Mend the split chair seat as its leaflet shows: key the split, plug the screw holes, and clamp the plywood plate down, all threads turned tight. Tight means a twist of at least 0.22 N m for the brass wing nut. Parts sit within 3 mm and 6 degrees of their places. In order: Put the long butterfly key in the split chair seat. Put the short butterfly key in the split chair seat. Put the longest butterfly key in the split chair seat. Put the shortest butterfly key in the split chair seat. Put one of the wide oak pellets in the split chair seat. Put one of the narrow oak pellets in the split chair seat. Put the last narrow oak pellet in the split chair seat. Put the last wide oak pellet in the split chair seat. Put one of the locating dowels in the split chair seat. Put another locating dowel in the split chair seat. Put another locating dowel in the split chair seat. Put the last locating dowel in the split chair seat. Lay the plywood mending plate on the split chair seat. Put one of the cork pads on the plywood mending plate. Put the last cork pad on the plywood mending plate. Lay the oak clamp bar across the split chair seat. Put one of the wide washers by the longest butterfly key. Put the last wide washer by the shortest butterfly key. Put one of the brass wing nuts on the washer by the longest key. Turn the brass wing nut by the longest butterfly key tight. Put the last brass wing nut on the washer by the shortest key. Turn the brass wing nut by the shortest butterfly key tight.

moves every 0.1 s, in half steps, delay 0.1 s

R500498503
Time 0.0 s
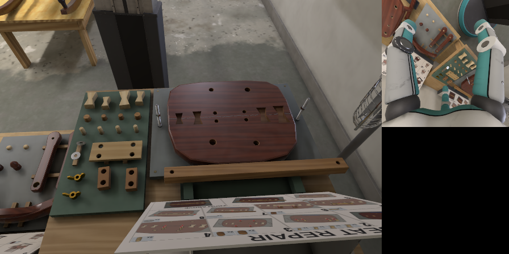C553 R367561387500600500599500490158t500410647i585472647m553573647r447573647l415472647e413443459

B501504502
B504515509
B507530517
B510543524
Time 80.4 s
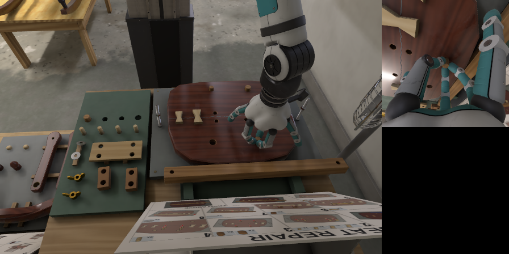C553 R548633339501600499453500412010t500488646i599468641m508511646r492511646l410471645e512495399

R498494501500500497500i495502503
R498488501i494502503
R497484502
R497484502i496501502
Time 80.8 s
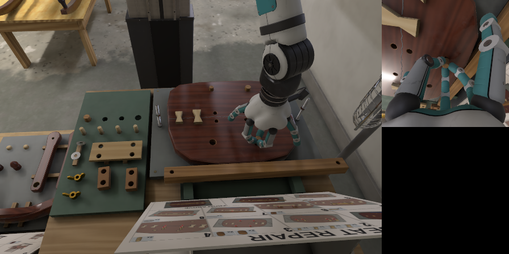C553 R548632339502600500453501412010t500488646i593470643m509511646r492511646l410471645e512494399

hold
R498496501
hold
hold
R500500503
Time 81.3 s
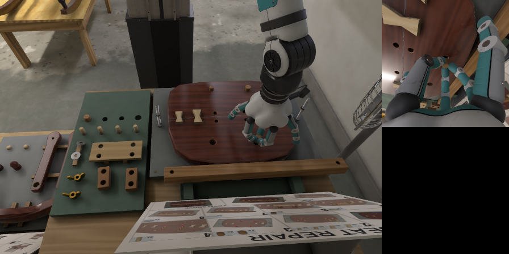C553 R548630339502600500453501412010t500488646i590471645m509511646r492511646l410471645e512493399

R500504503
R500508503
R497510502
R497510502
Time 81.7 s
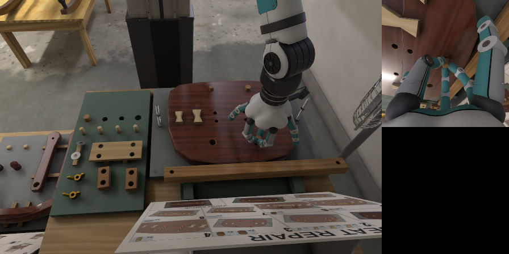C553 R548632339502600500453501412010t500488646i590471645m509511646r492511646l410471645e512494399

R498508501
R500508503
R498510504
R497510502
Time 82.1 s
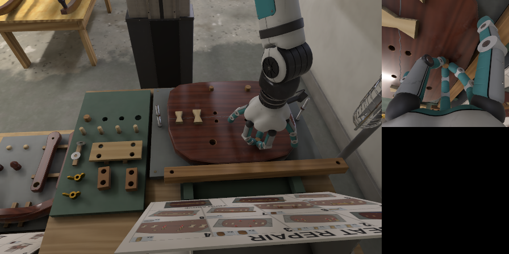C553 R548635339502600500452501412010t500488646i590471645m509511646r492511646l410471645e512495399

R498506501
R498498501
hold
hold
hold
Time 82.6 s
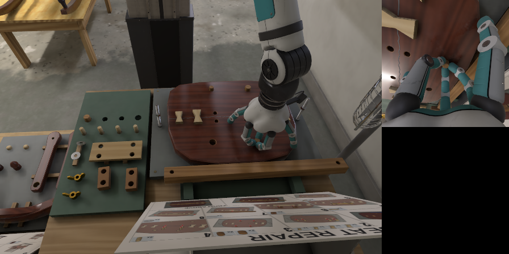C553 R548635339502600500453501412010t500488646i590471645m509511646r492511646l410471645e513496398

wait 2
Rt500508496i499500500m495494496r505494496
Rt500503499m498498499r502498499
Rt500499500i501500500m500501500r500501500
Ri501500500
Rt500499499m500501499r500501499
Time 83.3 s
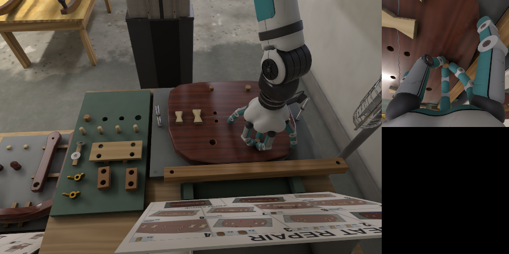C553 R548635339502600500453501412012t500487647i590471645m509512646r492512647l410471645e512496398

Rm501501500r499501500
Rt500497500m502502500r498503500
Rt500491500i507498496m504505500r495506500l492498496
Rt500490500i513496492m503505500r495507500l487496492
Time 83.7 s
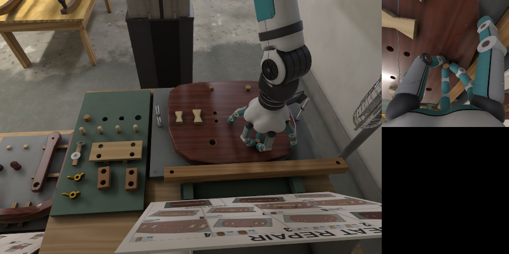C553 R548635339502600500453501412016t500485646i591471645m511514646r491513646l410471645e513496398

Rt500492500i513496492l487496492
Rt500498501i512496491m500501501r499501501l487496491
Rt500502500i511496491m499499500r501500500l488496491
R500496503t500507497i505498496m497496498r503496498l495498496
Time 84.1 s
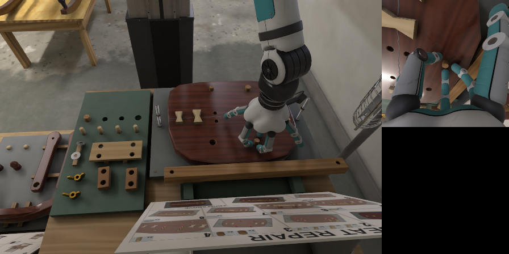C553 R548635339502600500453501412029t500476647i606466635m513518646r487518646l394466635e512496398

R500482503t500511495i496501503m494493496r505493496l504501503
R495464504t500510495i494502505m494493496r505492496l506502505
R484446505i494502505m496495497l506502505
R469436508t500492505i507498494m505506504r496505504l493498494
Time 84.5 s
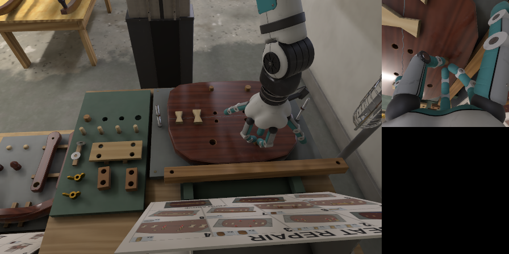C553 R548631340502600500453501412010t500488641i605466636m507511643r492511643l395466636e512493399

R445438513m506507504
R423446517501498502500t500492504
R402456522
R387466526501498502500
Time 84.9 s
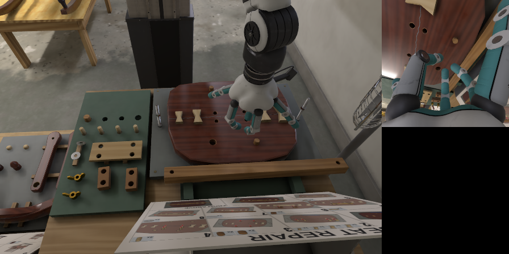C553 R535618342502600500453501412026t500479647i612464630m512517646r487516647l388464630e505481403

R379478528500496500500
R377484529
R377490529501496502500
R377494529500496503500
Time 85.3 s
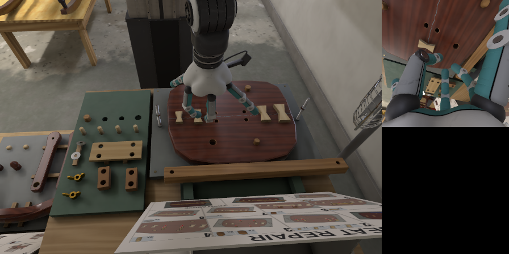C553 R509614348502600500455501411027t500478647i612464629m513517646r487517647l387464629e492470406

R377498529500496503500
R377498529501496502500
R376498527501494502500
R377498529500494503500
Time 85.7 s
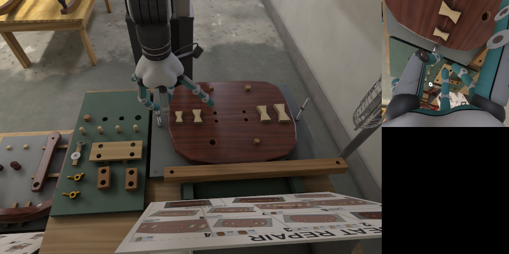C553 R482614353502600500458501409027t500478647i612464629m513517646r487517647l387464629e478465408

R377500529500496503500
R379502528500496503500
R379510528501496502500
R379516528501496502500
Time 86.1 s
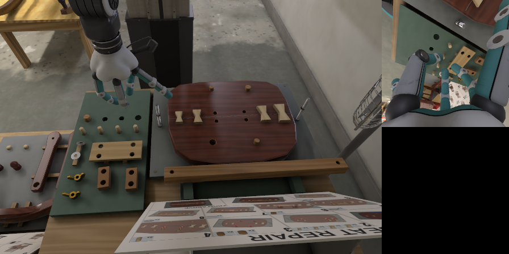C553 R456614359501600500462500407027t500478647i612464629m513517646r487517647l387464629e464463410

R383526527
R391534524500498503500
R408546521
R427554516
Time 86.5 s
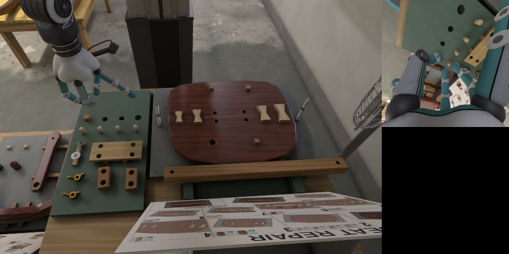C553 R432621364501600500464500407027t500478647i612464629m513517646r487517647l387464629e449467409

R451556511500498503500
R473552507
R488540504
R495528504
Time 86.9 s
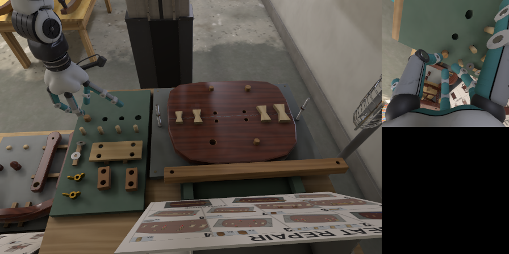C553 R422633366500600500465500406027t500478647i612464629m513517646r487517647l387464629e440476405

R498514501
hold
hold
hold
R502508503
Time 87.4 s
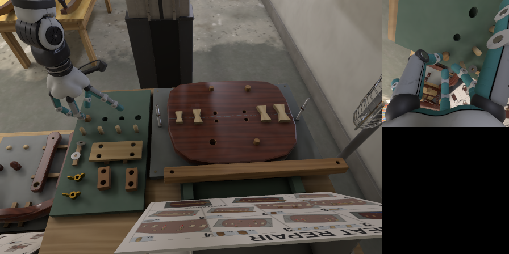C553 R422635366500600500465500406027t500478647i612464629m513517646r487517647l387464629e439479403

R504518502
R504524502
R501526502499502498500
R500520503
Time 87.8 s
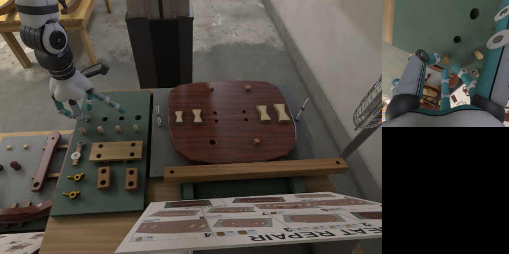C553 R422639366500600500465500406027t500478647i612464629m513517646r487517647l387464629e439482401

R500514503
R501506502
hold
hold
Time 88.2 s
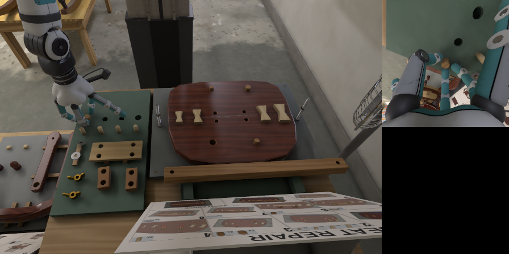C553 R422643366500600500464500407027t500478647i612464629m513517646r487517647l387464629e438485400

hold
Rt500504500m498498500r503497500
Rt500505500m497496500r504496500
Rt500505500r504496500
Rt500505500m497496500r504495500
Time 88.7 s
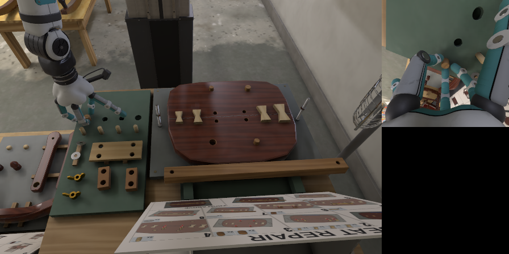C553 R422643366500600500464500407021t500482647i612464629m512516647r489515647l387464629e438485400

Rt500505500m497496500r503495500
Rt500500499m497496500r500499499
Rt500505497i499500501m498497497r503495496l501500501
Rt500510494i495502505m496494495r506492494l505501504
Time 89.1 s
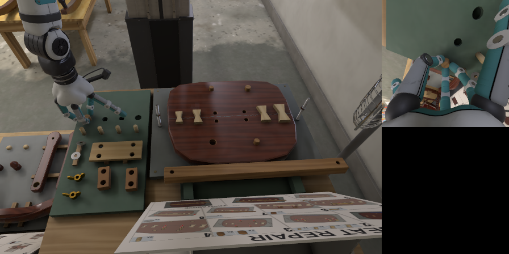C553 R422642366500600500464500407016t500484648i612464629m509513648r491513648l387464629e438485400

Ri494502505l506502505
Ri494502505l506502505
Ri494502505l506502505
Ri494502505l506502505
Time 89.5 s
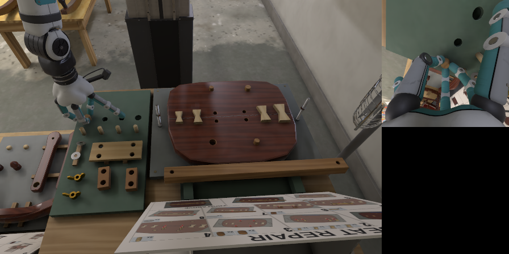C553 R422643366500600500464500407014t500485646i607466635m509512646r491513647l393465634e438485400

Ri494502505l506502504
Rl506502504
R500490503l506502504
R500474503l507502504
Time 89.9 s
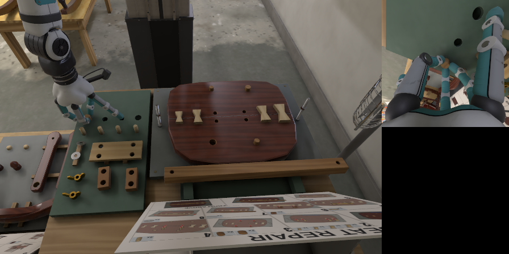C553 R422643366500600500464500407014t500485646i601468640m509512646r491513647l400468639e438485400

R506454501
R512436499500498500500
R525428494m495495497r505492496l504501502
R543428488500498500500
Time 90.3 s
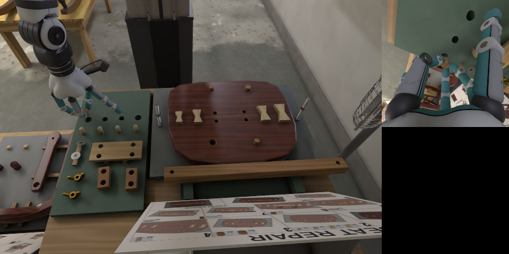C553 R424634366500600500465500406014t500485646i600468640m509512646r491513647l407470643e440478403

R567436483500496500500t500510495m495494496r505491495l503501501
R585446477500494500500t500511494m494493495r506490494l502501501
R600456474500492500500t500512493m494492494r507489493
R610468471502492499500
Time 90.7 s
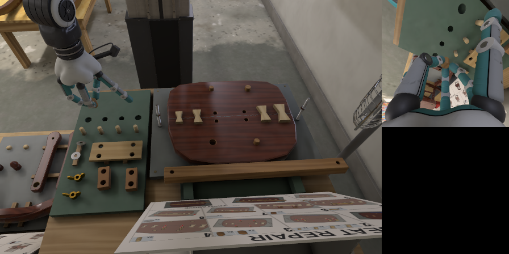C553 R437620362500600499467499405014t500485646i600468640m509512646r491512647l410471645e451467408

R615478470502490499500m494492495
R616486469499488498500
R618492468499488498500
R618496468500488497500
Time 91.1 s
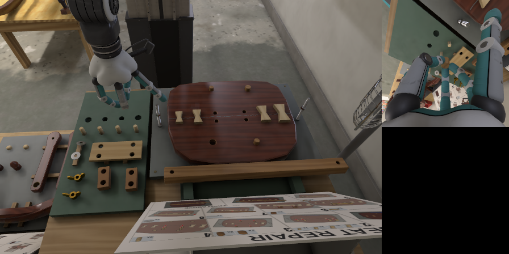C553 R462615355499600500474500403014t500485646i600468640m509512646r491512647l411471645e466465408

R618502468500488497500
R618506468499488498500
R615510467499490498500
R613516468499492498500
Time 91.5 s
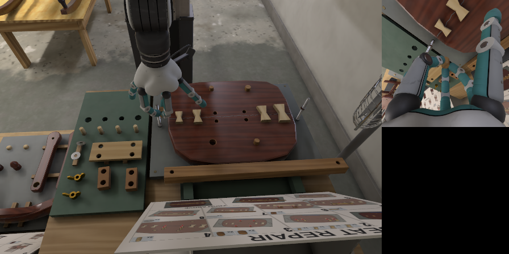C553 R488615348499600500483500401014t500485646i600468640m509512646r491512647l411471645e480468405

R603524471499492498500
R589530476
R569536482499496498500
R548540487t500510495m495494496r506491494
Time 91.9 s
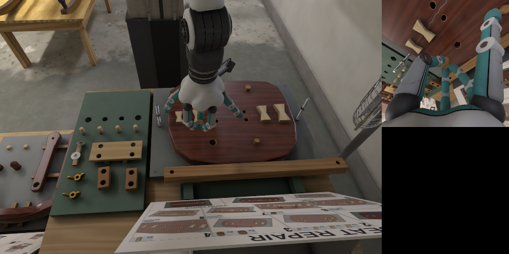C553 R511621342499600500488500401014t500485646i600468640m509512646r491512647l411471645e492476401

R527538493t500511494m495493495r507490493
R512530499t500510495m495493496r506491494
R501520502t500508496m496495497r505492496
R498506501
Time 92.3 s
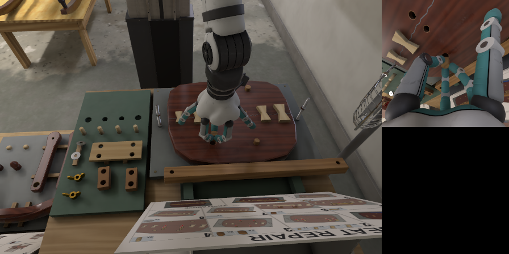C553 R518629340500600500490500401014t500485646i600468640m509512646r491512647l411471645e497484397

hold
Rr505492495
hold
hold
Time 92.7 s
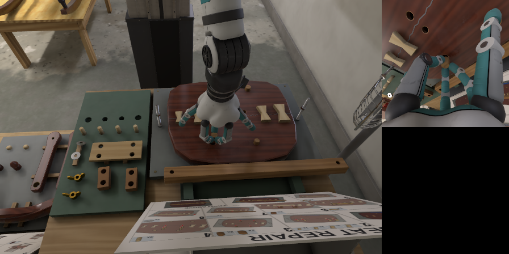C553 R519630340500600499490499401014t500485647i600468640m509512646r491512647l411471645e498485397

hold
hold
R497498502
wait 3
R497500500502500499500
R497504500504500499500
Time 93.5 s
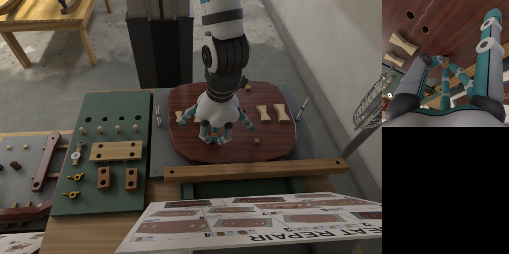C553 R518630340500600499490499401014t500485647i600468640m509512646r491512647l411471645e497485397

R496508501506500501500
R496510501
R498510501
R497510502
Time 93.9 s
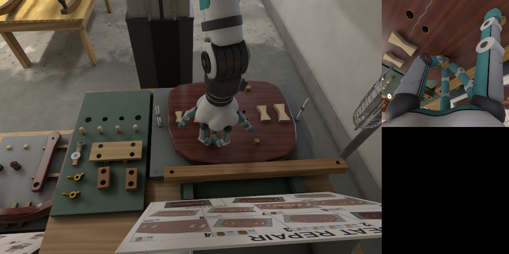C553 R518632339500600502489502401014t500485647i600468640m509512646r491512647l411471645e497487396

R497508502
R498508501
R498510501
hold
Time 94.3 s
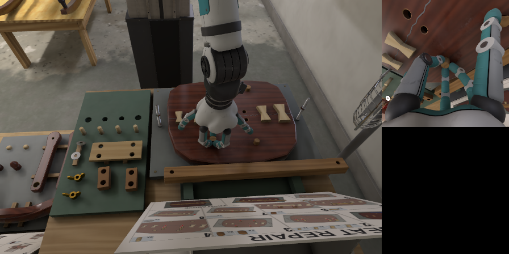C553 R518634339500600502489502401014t500485647i600468640m509512646r491512647l411471645e498489395

R498502501
R498498501t500511494m495494496r505491495
hold
hold
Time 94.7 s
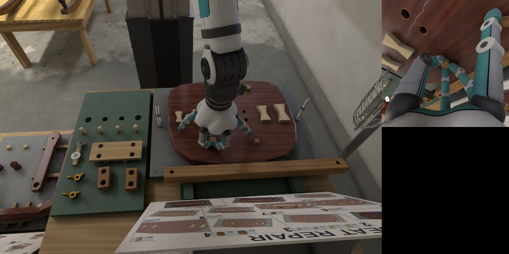C553 R518635339500600502489502401014t500485647i600468640m509512646r491512647l411471645e498490394

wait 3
Rt500506497m498497498r503495497
Rt500501500m500499500r500499500
Rt500499500m500501500r500501500
Rm500501500r499501500
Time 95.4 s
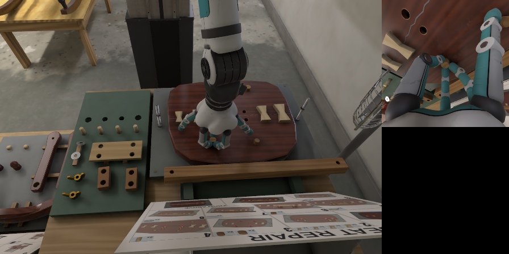C553 R518635339500600502489502401015t500484647i600468640m510512646r491512647l411471645e498490394

Rt500500499m500501500r499501500
Rt500499500m501501500r499501500
Rt500497500m502502500r498503500
Rt500497499r497503500
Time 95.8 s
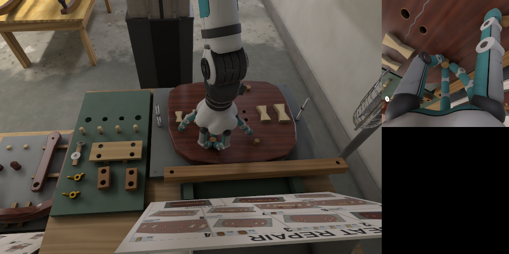C553 R518635339500600502489502401018t500482647i600468640m510513647r491513647l411471645e498490394

Rt500499499m501501500r498503500
Rr499501500
hold
hold
R498488504
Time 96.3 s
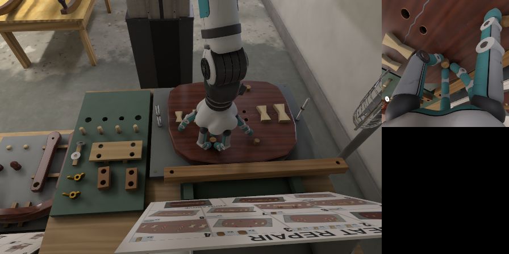C553 R518635339500600502489502401023t500480646i600468640m511515647r488516647l411471645e498490394

R497472502
R490450503i506498495l489497494
R476430505i509497493m500501500l487496492
R453426510500498500500i507498495l487496492
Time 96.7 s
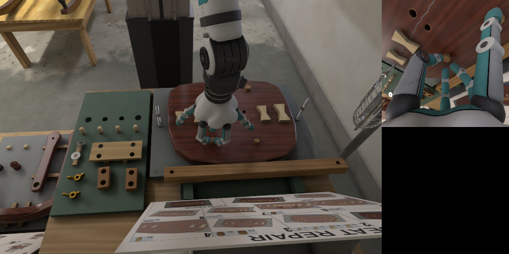C553 R517628340500600502490502401023t500480646i601467639m511515647r488516647l405469642e497485396

R423436514i505498496l488496491
R397456519500496500500i504498496l490496492
R379476522500494500500i505498495l492497493
R369490525500494500500i504499497
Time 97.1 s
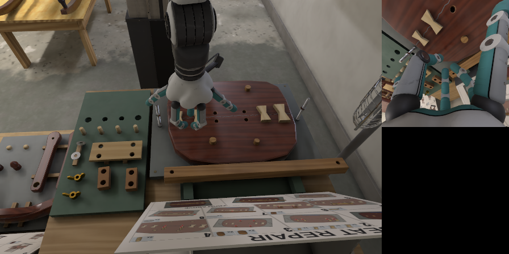C553 R499616343500600502492502400023t500480646i607465634m512516647r488516647l391464632e487473402

R367496526500494500500i506498495
R367498526498492501500i504499496
R367498526498492501500i503499497
R369504525498492501500
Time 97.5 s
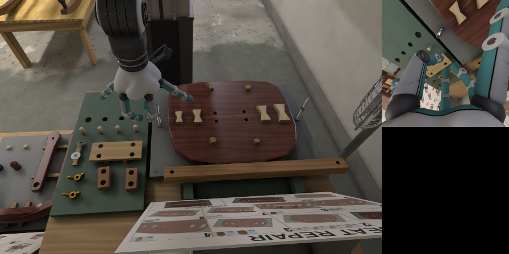C553 R470615348501600501498501400023t500480646i610464632m512516647r488516647l388463629e472469404

R371510523498494501500
R384526521498496501500i503499497
R401544518498496501500
R431556514
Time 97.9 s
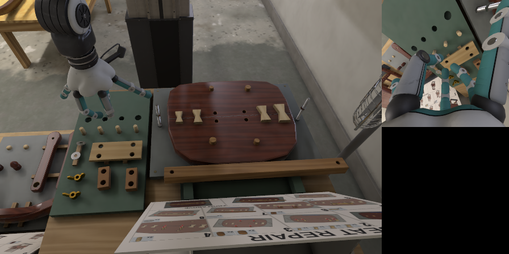C553 R444620352501600500502500400023t500480646i611464631m511516647r488516647l388463629e457469405

R459560508
R479554505
R492540503
R498522501
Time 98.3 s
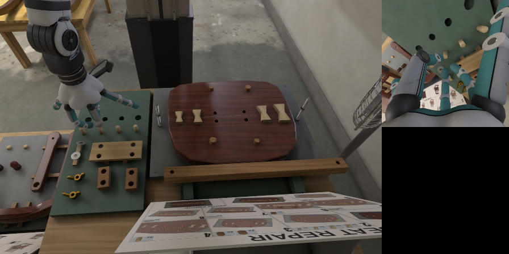C553 R436632353501600500503500400023t500480646i611464631m511516647r488516647l388463629e449478400

R500508500
hold
hold
R500498503
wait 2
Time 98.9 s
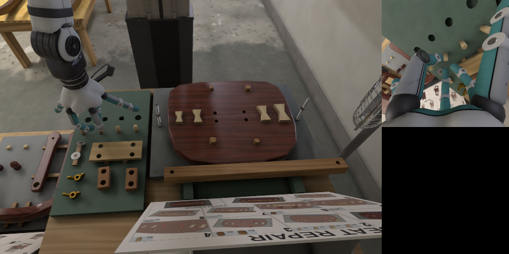C553 R436634353500600500503500400023t500480646i611464631m511516647r488516647l388463629e449481398

R502498503
hold
hold
hold
R500508503500498500500
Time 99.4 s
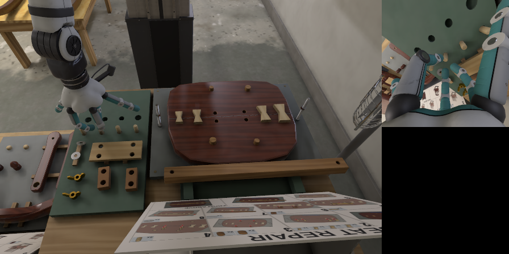C553 R436634353500600500503500400023t500480646i611464631m511516647r488516647l388463629e449480398

R501518502
R501524502
R501524502
R500520503
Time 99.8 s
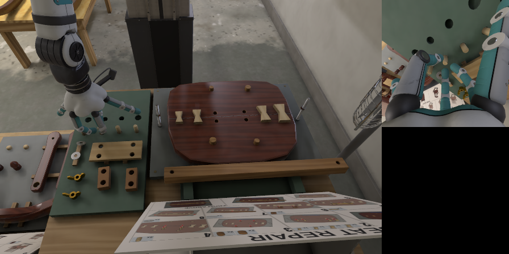C553 R436638353500600500503500400023t500480646i611464631m511516647r488516647l388463629e449483396

R498512501
hold
R501500502501500502500
hold
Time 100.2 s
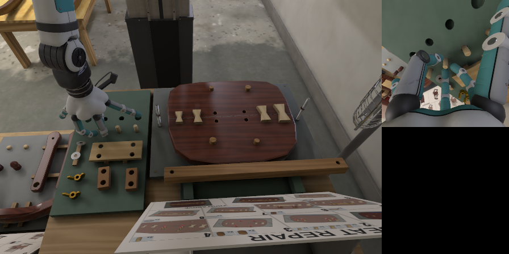C553 R436641353500600500503500400023t500480646i611464631m511516647r488516647l388463629e448486395

hold
Rt500501500i501500498m499499500r501498500
Rt500504500m497496500r503496500
Rr503496500
Rt500504500i503499497m497496500r504496500
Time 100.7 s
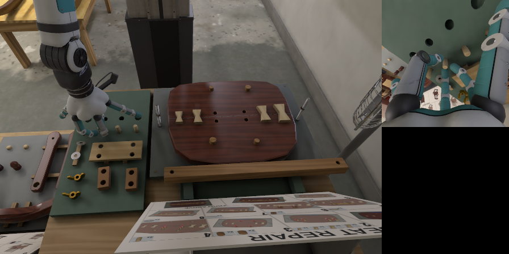C553 R436641353500600500503500400020t500482646i610465632m511515647r489514647l388463629e449486395

Rt500504501m497496500r504495500
Rt500504501m497496500r504495500
Rt500505500m497495500r504495499
Rt500502499m499498499r502498499
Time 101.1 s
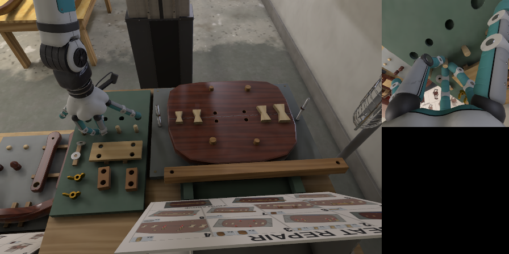C553 R436641353500600500503500400010t500486647i609465632m508510647r493510648l388463629e449486395

R500500503t500506496i502499498m496496496r504495496l501501502
Rt500510493i499500501m494493494r506492494l505502504
Rt500512493i496501503m493492494r507491493l506502505
Ri494502505l506502505
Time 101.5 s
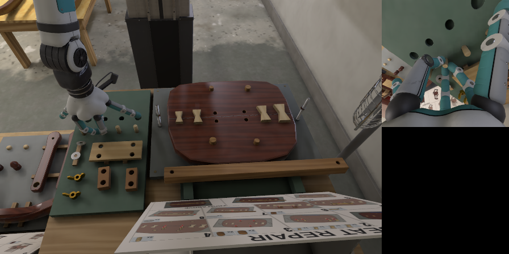C553 R436641353500600500503500400007t500487647i609465633m507509647r494508647l389464631e449486395

Ri494502505l506502505
Ri494502505l506502505
Ri496501503l506502504
Rl506502504
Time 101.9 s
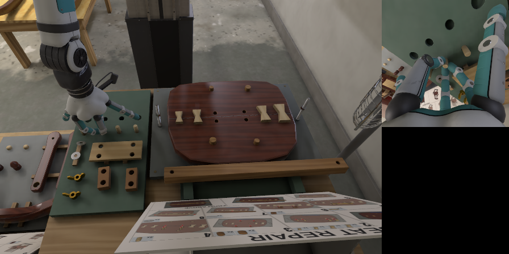C553 R436641353500600500503500400006t500488647i602467638m507509647r494508647l397467637e449486395

R498496501l507502504
R498482501l507502504
R501464502l507502504
R508440504
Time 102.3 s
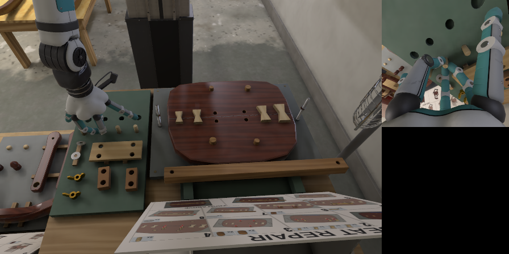C553 R436640353500600500503500400006t500488647i600467640m507509647r494508647l405469642e449485395

R515422504l504501502
R532418506
R552422509
R574432513
